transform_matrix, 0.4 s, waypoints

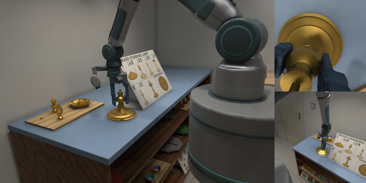R 580 26 71, 0 0 -100, 65 76 0, 46. Base. Camera -176 711 439, 64 -71 -30, -75 -66 -3
matrix: -0.760 0.650 0.004 0.580 0.650 0.760 0.001 0.026 -0.002 0.003 -1.000 0.071; gripper: 0.046
base: 0.000 0.000 0.000

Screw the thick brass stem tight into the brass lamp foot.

matrix: -0.529 0.849 0.003 0.585 0.849 0.529 0.000 0.022 -0.001 0.002 -1.000 0.071; gripper: 0.044
